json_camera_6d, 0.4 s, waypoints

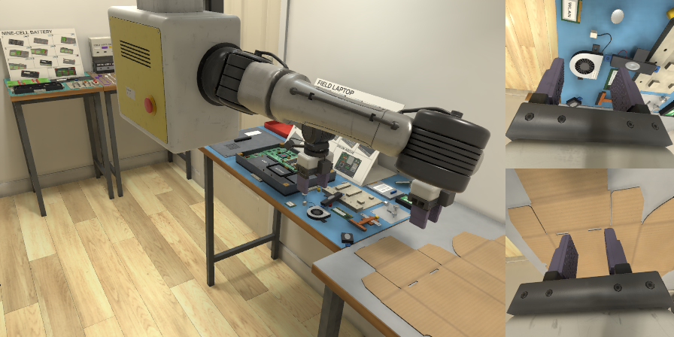R 406 117 932, -3 90 44, 81 -23 53, 38. L 174 48 1151, -4 90 44, 84 -21 50, 63. Base. Camera 624, 3 -90 -44
{"right": {"position": [0.406, 0.117, 0.932], "rotation": [-0.580, -0.373, 0.724, 0.814, -0.228, 0.534], "gripper": 0.038}, "left": {"position": [0.174, 0.048, 1.151], "rotation": [-0.541, -0.387, 0.747, 0.840, -0.209, 0.500], "gripper": 0.063}, "base": [0.000, 0.000, 0.000]}

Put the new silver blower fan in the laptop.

{"right": {"position": [0.405, 0.117, 0.932], "rotation": [-0.589, -0.379, 0.714, 0.808, -0.236, 0.541], "gripper": 0.038}, "left": {"position": [0.193, 0.091, 1.132], "rotation": [-0.533, -0.389, 0.751, 0.845, -0.206, 0.493], "gripper": 0.063}, "base": [0.000, 0.000, 0.000]}
